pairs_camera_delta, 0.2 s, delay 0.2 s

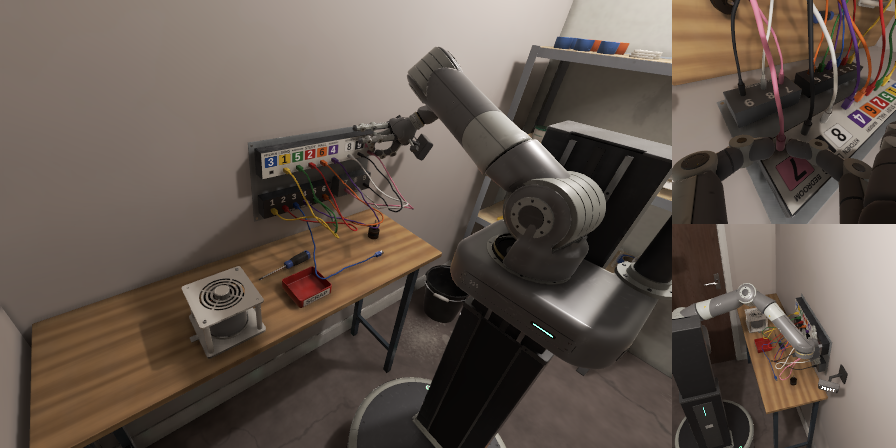R 138 -272 1214, -78 49 39, -56 -25 -79, 13, tips 0 -23 156, 30 126 156, 0 13 159, -30 126 156. Base. Camera 1562, 7 -83 -55

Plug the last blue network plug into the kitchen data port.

position x=+41 y=-7 z=-35 grip=+5 thumb thumb_x=+0 thumb_y=+2 thumb_z=+1 index index_x=+0 index_y=-1 index_z=+1 middle middle_x=+0 middle_y=+6 middle_z=+1 ring ring_x=+0 ring_y=+0 ring_z=+0 | base forward=+0 left=+0 turn_left=+0.0
